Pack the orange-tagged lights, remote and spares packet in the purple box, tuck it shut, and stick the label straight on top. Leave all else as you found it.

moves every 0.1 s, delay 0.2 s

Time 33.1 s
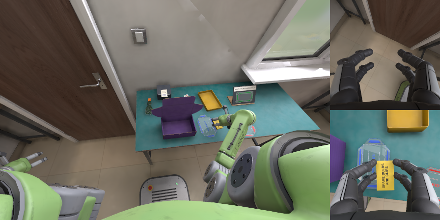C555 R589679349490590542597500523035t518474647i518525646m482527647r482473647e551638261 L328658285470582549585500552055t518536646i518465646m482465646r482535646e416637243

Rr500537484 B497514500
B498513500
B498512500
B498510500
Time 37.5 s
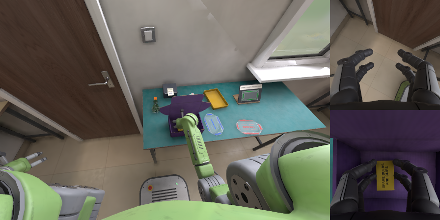C555 R525692352493590544599501514035t518474647i518525646m482527647r482473647e544639249 L328658285470582549585500552055t518536646i518465646m482465646r482535646e417637243

hold
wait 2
Rt500494500i500506501m500468486r500532486
Rt500489499i500511500m500474488r500526488
Rt500490500i500511500m500476489r500524489
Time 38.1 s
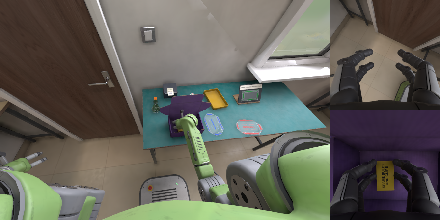C555 R524692352493590544599501514035t518474647i518526646m482527647r482473647e544639249 L328658285470582549585500552055t518536646i518465646m482465646r482535646e417637243

Rm500478490r500522490
Rt500498500i500503500m500479492r500521492
Rm500481493r500519493
Rm500482494r500517494
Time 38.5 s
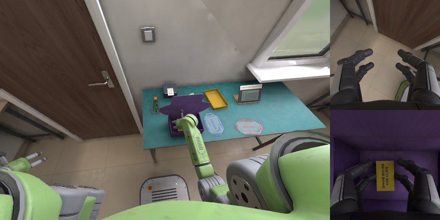C555 R524692352493590544599501514057t518463647i518537647m482527645r482473645e544639249 L328658285470582549585500552055t518536646i518465646m482465646r482535646e417637243

Rm500484495r500516495
Rm500486496r500514496
Rm500487496r500513496
Rm500489497r500511497
Rm500491498r500509498
Rm500492498r500508498
Rm500494499r500506499
Rm500496500r500504500
Rm500497500r500503500
Rm500499500r500502500
Rm500500501r500500501
Rm500501500r500499500
Rm500502500r500498500
Rm500503500r500496500
Rm500505501r500495501
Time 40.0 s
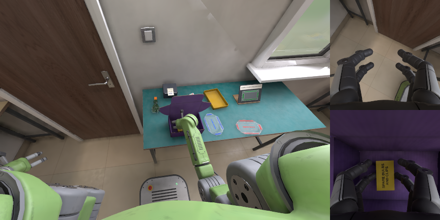C555 R524692352493590544599501514058t518463647i518537647m482530646r482470646e544639249 L328658285470582549585500552055t518536646i518465646m482465646r482535646e417637243

Rm500506501r500495501
Rr500496500
hold
hold
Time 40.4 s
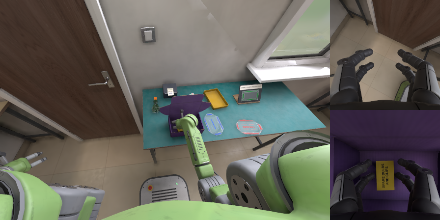C555 R524692352493590544599501514058t518463647i518537647m482535647r482465647e544639249 L328658285470582549585500552055t518536646i518465646m482465646r482535646e417637243

Rr500499500
R501497500
R501491500
R501482499
R501471497
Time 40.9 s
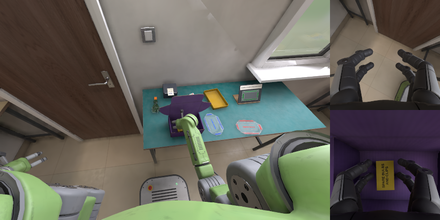C555 R524691352493590544599501514058t518463646i518537647m482537647r482463646e544639249 L328658285470582549585500552055t518536646i518465646m482465646r482535646e417637243

R502462495
R502456493
R502460493e499498504 Le500499500
R502471495
